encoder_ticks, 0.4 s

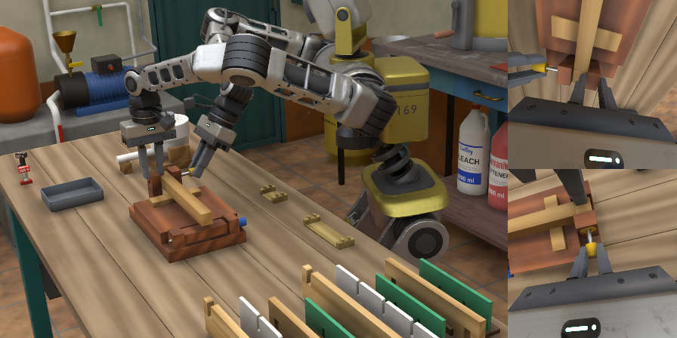R joints 111 7 -106 111 -111 68 -90, 420 73 923, 53 20 -83, 35 -94 0, 17. L joints 122 17 -128 77 -53 73 155, 513 109 945, 0 0 -100, 93 36 0, 23. Torso joints 328. Base. Camera 393 1700 1572, -6 -93 -37, -99 9 -6
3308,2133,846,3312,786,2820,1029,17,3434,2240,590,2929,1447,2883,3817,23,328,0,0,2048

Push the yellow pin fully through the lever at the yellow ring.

3287,2116,840,3222,787,2787,964,0,3438,2241,593,2944,1447,2880,3816,0,328,0,0,2048
